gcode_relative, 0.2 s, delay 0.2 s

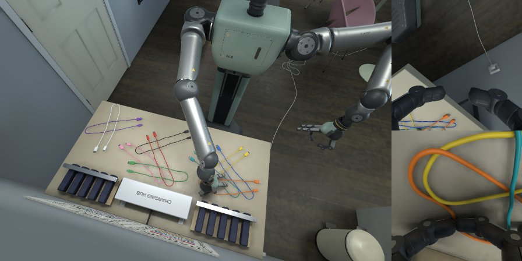R 678 29 1, 11 23 -97, -74 67 8, 0, tips 0 -10 128, 23 101 130, 0 5 130, -23 85 142. L 327 484 143, 20 -15 -97, 64 77 1, 25, tips 0 22 129, 23 -102 129, 0 -20 131, -23 -102 129. Base. Camera 858 -48 966, -46 -8 -89, -26 96 5

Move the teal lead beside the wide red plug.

T1 G91 G1 X0.0 Y0.1 Z5.5
T1 M100 (ring) 0.0 -1.1 0.5
T2 G91 G1 X0.0 Y0.0 Z0.0 A0.0 B0.0 C0.0 S24.3
